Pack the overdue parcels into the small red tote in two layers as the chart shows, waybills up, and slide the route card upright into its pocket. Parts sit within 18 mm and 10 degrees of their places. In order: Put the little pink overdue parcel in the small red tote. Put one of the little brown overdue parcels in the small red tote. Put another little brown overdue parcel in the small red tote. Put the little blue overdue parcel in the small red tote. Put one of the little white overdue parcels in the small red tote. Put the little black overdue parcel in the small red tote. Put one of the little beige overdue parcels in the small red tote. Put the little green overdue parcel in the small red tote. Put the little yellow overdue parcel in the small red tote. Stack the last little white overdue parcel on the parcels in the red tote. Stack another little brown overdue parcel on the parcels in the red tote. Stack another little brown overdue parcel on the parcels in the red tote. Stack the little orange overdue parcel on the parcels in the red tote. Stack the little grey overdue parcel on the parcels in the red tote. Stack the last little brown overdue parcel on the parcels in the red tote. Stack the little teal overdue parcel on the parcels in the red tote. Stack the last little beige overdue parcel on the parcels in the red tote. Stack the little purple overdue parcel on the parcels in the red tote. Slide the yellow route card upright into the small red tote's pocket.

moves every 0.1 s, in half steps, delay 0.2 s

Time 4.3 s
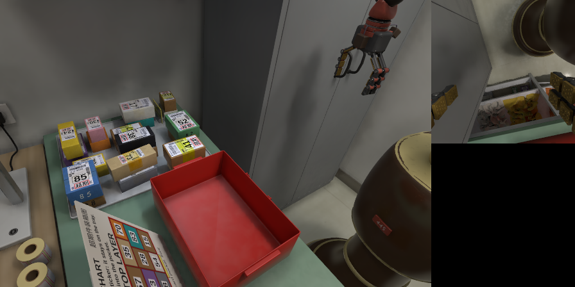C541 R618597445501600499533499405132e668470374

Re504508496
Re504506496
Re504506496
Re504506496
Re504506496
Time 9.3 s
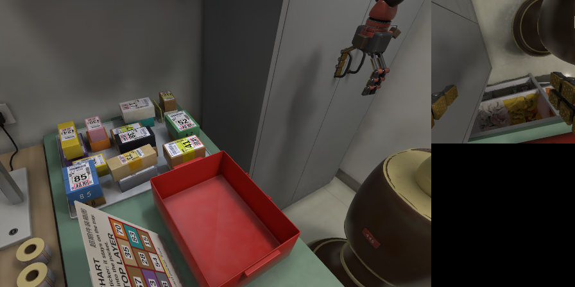C541 R618598445501600499533499405132e673487367

hold
hold
R481502489500506502460e500516500
R457508480500512502460
R428514467498518504460
R408512462498522506500
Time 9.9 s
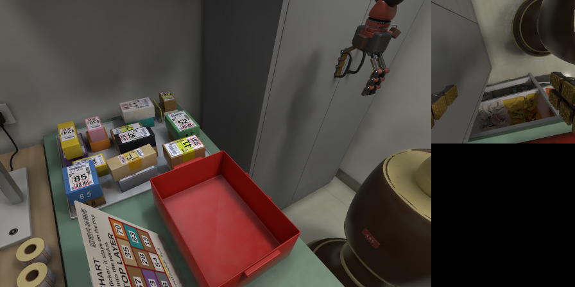C541 R617598444500600499531499405132e673488367

R398518457498526506500
R398518457498526508460
R398518457498526508460
R400518456498526508460
R398516457498526508460
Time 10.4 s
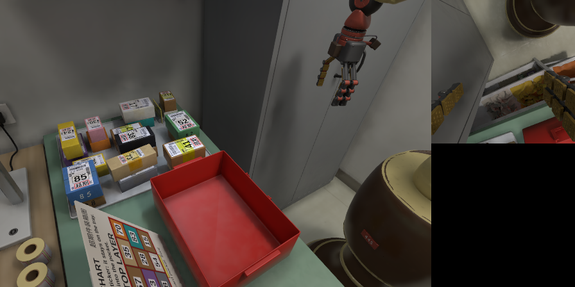C541 R594602435498600500512500401115e667489373

R398516457498526510466
R398518455498526510500
R398518455500526508500
R398518455500528508500
R398516457500528508500
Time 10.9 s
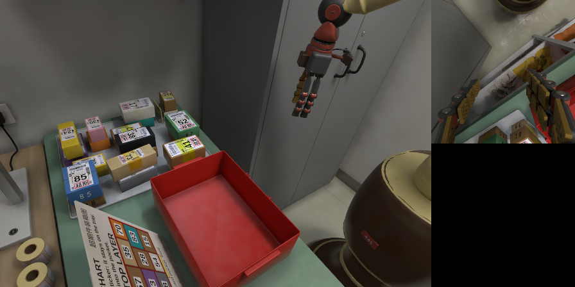C541 R568608424493600501488500401069e654491378

R400518456500526508500
R398516459500526508500
R396516459500526508500
R396516461500526508500
R394518465502526508500
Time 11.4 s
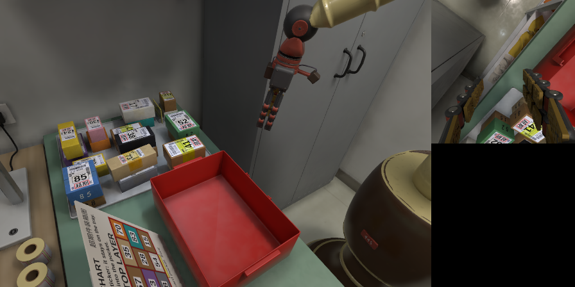C541 R541613413490599504465500406062e637496380

R395516471502528508500
R393516475502528508500
R393516479502526506500
R391516483502526506500
R389516487502526508500
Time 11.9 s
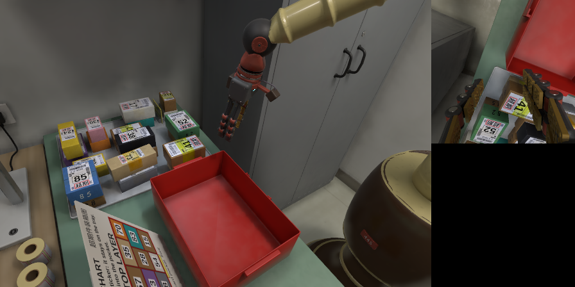C541 R514618405487599509443500418062e616505380

R389518491504526508500
R392516495504526506500
R390516499504526506500
R392516503504526506500
R402514502504524506500
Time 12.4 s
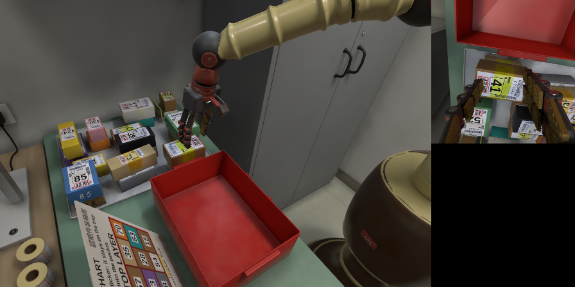C541 R485624401487598515426501433062e593521378

R416510504504520506500
R438506503504514506500
R460504504502510504500
R482498503
hold
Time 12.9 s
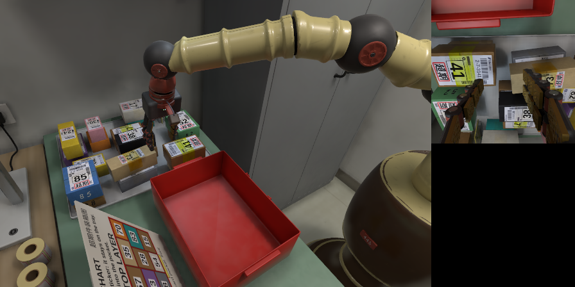C541 R461628402488597521414501448062e574543378

hold
hold
hold
hold
hold
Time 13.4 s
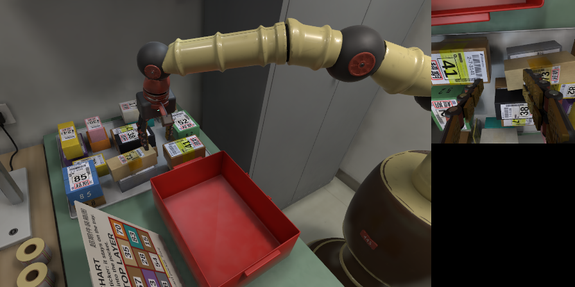C541 R459628402488597521413500450062e572547378

R504494498
hold
hold
hold
hold
B503497500
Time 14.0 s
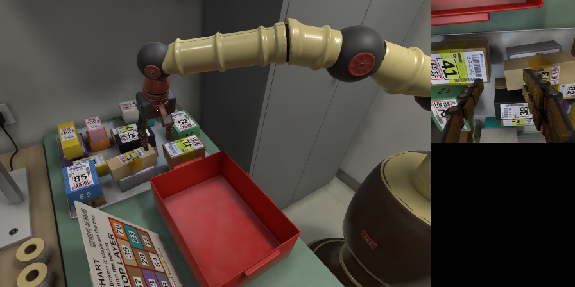C541 R459628402488597521413500450062e572547378

B508493500
R502496500 B513488500
B518483500
B524478500
B528474500
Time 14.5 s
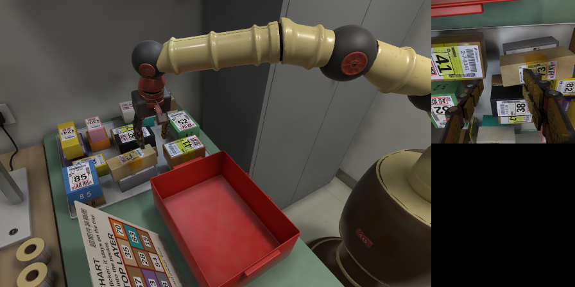C541 R454628404488597521413500450062e568547379

B532470500
B534468500
B536466500
B537466500
B537466500
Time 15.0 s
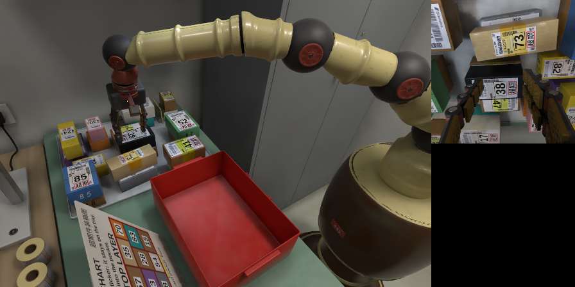C541 R435628413488597521413500450062e550547387

B536467500
B534468500
B531471500
B528474500
B523478500
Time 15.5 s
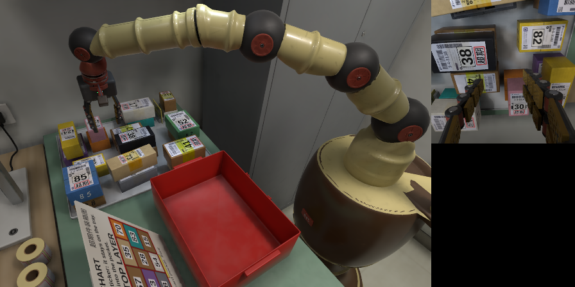C541 R412628423488597521413500450062e528547397

B518483500
B512489500
B507494500
hold
hold
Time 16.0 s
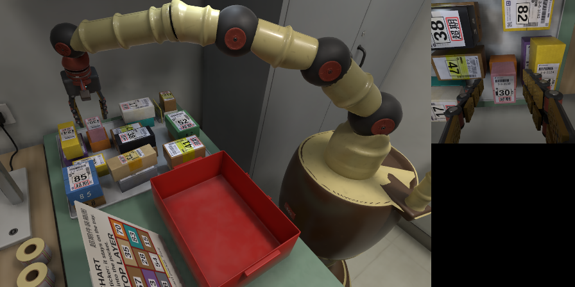C541 R400628428488597521413500450062e514546403

hold
hold
R500500502
R493504518506500504500
R486512535512500505500
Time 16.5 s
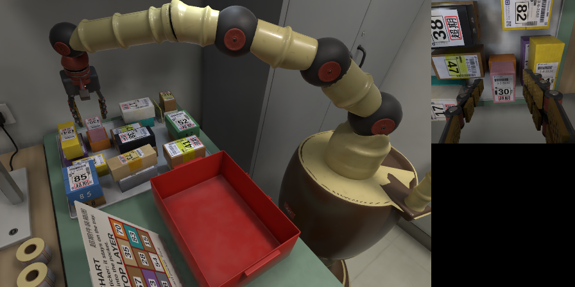C541 R400628428488597521413500450062e513547404

R482524543514500507500
R482534539512500505500
R487542529
R491546520502500502484
R495542514
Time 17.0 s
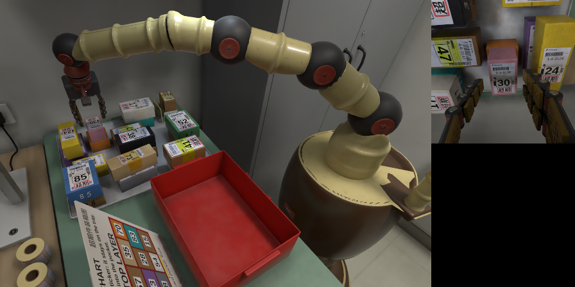C541 R395634437484594529413501450062e511552405

R498532510
R502516504502500502500
R504504500
R504496498
hold
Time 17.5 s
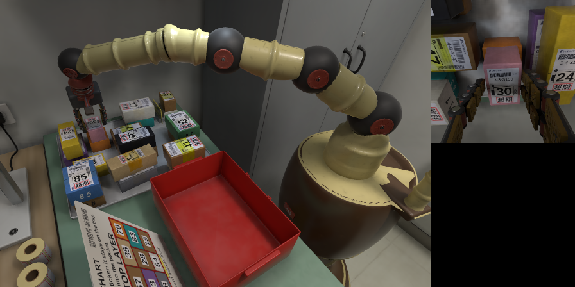C541 R394644440483594530413501450054e509559407

hold
R504496500500500500493
R504496500500500500504
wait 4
R506494498
hold
hold
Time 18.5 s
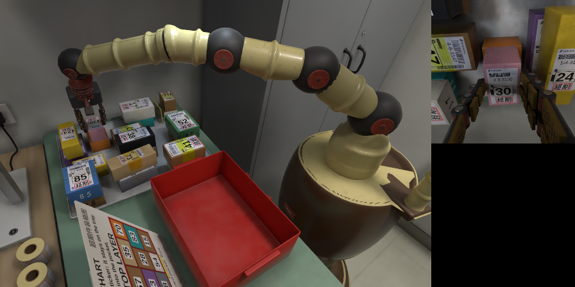C541 R394643440483594530413501450052e509559407

hold
R504470498
R504442498
R504404498
R514392495
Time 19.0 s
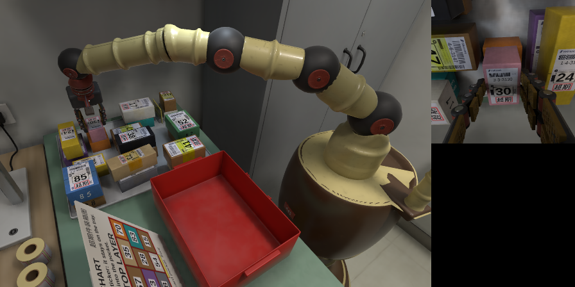C541 R394643440484594530413501450052e509558407

R537406482
R563434467
R586462452
R602482445
R608498443500498498500
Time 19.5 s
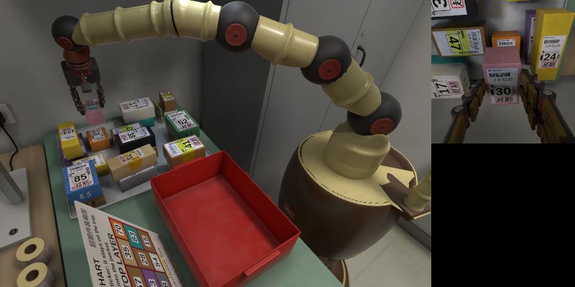C541 R400621437483594530413500450052e516542405

R608500443
R606500443
R606500443498500498500
R608500443
R608500443
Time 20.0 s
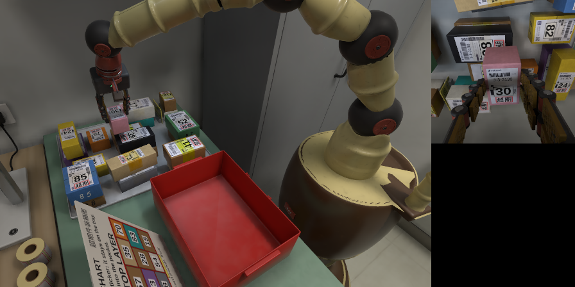C541 R426620422482593531414500449052e537518397

R606500443500498498500
R605500441
R606500443
R606500443
R606500443498500496500
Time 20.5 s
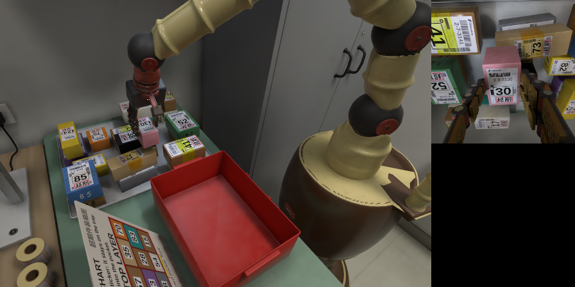C541 R452621408481593530415500448052e558505392

R606500443
R606500443
R606500443
R598500448498498498500
R586500454
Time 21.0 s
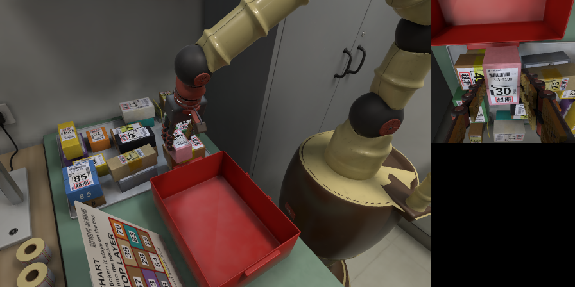C541 R479622394482594530415500448052e578498388

R564500465
R545498476
R523498487
hold
hold
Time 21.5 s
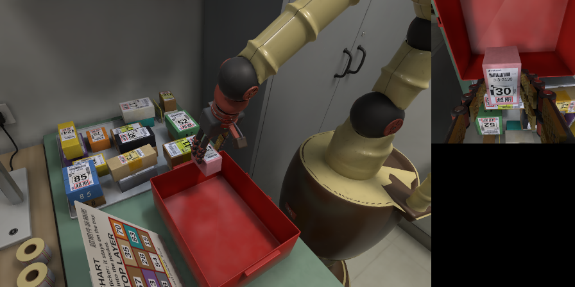C541 R499622383481594529415500447052e592495388

hold
R502496502
hold
hold
R500498504
